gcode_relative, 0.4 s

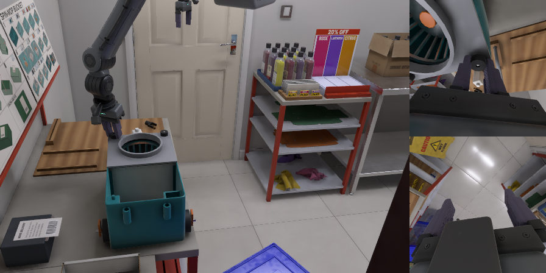R 502 -328 389, 0 0 -100, 0 -100 0, 94. L 204 607 197, 5 -26 -96, 98 19 0, 26. Base. Camera -586 1430 795, 41 -78 -48, -88 -48 4

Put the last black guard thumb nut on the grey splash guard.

T2 G91 G1 X-0.2 Y0.3 Z1.3 A0.0 B0.0 C0.0 S41.1
